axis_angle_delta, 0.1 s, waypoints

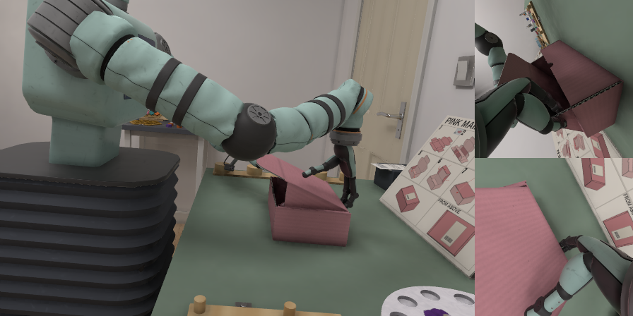R 520 -48 891, -57 -14 -81, 79 19 -59, 81, tips 12 -21 97, 18 100 97, 3 101 99. L 444 91 896, 94 -2 -34, -1 100 -8, 2, tips 10 -22 105, 17 -35 103, 4 -37 103. Base. Camera 324 -799 1117, 0 98 -21, 100 1 8

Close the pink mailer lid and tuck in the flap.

right position: 0.0 0.0 0.0; thumb: 0.0 0.0 0.0; index: 0.0 0.1 0.0; middle: 0.0 -0.1 0.0
left position: 0.0 0.0 0.0; rotation: -0.71 -0.18 -0.68 0.1; gripper: 0.8; thumb: 0.1 0.4 -0.1; index: 0.0 -0.8 0.2; middle: 0.0 -0.7 0.0
base: 0.1 0.0 0.0
